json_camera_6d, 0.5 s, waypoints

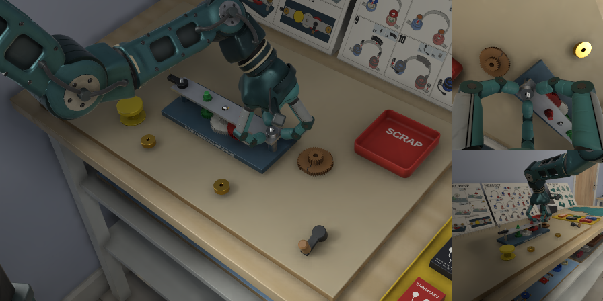R 78 -27 1162, 10 68 72, -92 -21 33, 31, tips 0 -25 136, 20 12 136, -20 12 136. Base. Camera 894, -9 -68 -72
{"arm": {"position": [0.078, -0.027, 1.162], "rotation": [-0.376, 0.698, -0.610, -0.921, -0.210, 0.328], "gripper": 0.031, "thumb": [0.000, -0.025, 0.136], "index": [0.020, 0.012, 0.136], "middle": [-0.020, 0.012, 0.136]}, "base": [0.000, 0.000, 0.000]}

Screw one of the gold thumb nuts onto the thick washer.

{"arm": {"position": [0.065, -0.031, 1.143], "rotation": [-0.376, 0.698, -0.610, -0.921, -0.209, 0.328], "gripper": 0.037, "thumb": [0.000, -0.026, 0.137], "index": [0.023, 0.013, 0.137], "middle": [-0.024, 0.014, 0.137]}, "base": [0.000, 0.000, 0.000]}
